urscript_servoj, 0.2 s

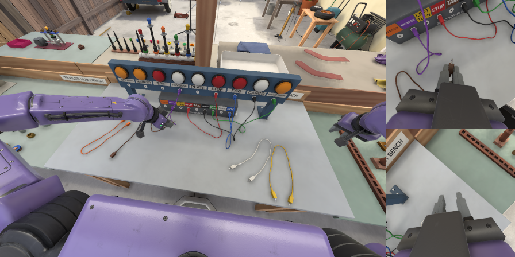R joints 117 98 70 113 -86 -96 85, 471 -543 183, 39 -32 -86, -64 -77 0, 29. L joints 132 59 39 129 -84 -46 39, 472 169 120, 37 -32 -87, -65 -76 0, 12. Torso joints 740. Base. Head 7 56. Camera 121 9 623, 55 7 -83, 12 -99 0
servoj([2.0422, 1.7110, 1.2200, 1.9711, -1.5084, -1.6768, 1.4836]) # right
rq_move(176) # right
servoj([2.2975, 1.0345, 0.6782, 2.2476, -1.4681, -0.8058, 0.6735]) # left
rq_move(222) # left
set_torso([0.740])
set_base([0.000, 0.000, 0.0000])
set_head([0.1232, 0.9789])

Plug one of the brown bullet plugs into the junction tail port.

servoj([2.0417, 1.7116, 1.2192, 1.9714, -1.5092, -1.6749, 1.4828]) # right
servoj([2.1849, 0.7061, 0.7715, 2.1284, -1.6616, -0.7956, 1.2513]) # left
rq_move(254) # left
set_base([0.000, 0.000, -0.0002])
